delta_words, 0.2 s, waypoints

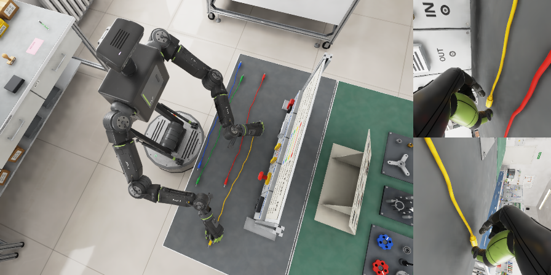R -65 1267 -118, -30 65 -70, 91 -4 -42, 15, tips 15 26 124, 15 68 125, 6 43 74, -10 40 66, -21 39 60. L 193 1269 470, 32 65 69, -91 2 40, 15, tips 15 -26 124, 15 -67 125, 6 -44 74, -10 -40 66, -22 -39 60. Base. Camera 1290, -7 95 30, 100 7 0

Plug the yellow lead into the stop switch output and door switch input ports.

R left 2 down 11 near 2 close 1t500501500i501500500m500500501r500500500l500500500 L left 4 down 6 near 5 open 1t500499500i500500500m500500500r500500500l500500500 B500500500
